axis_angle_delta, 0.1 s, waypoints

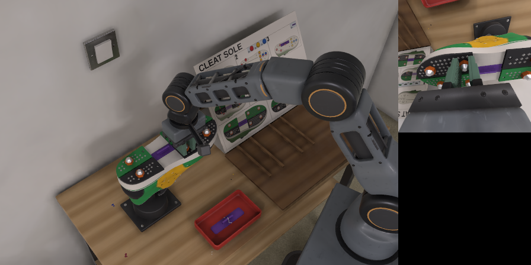R 544 57 228, 0 0 -100, 33 95 0, 18. Camera 142 633 1118, 34 -54 -77, -85 -52 -1

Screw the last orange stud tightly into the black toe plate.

position: 0.2 0.0 -0.2; rotation: 0.01 -0.01 -1.00 52.3; gripper: 0.0
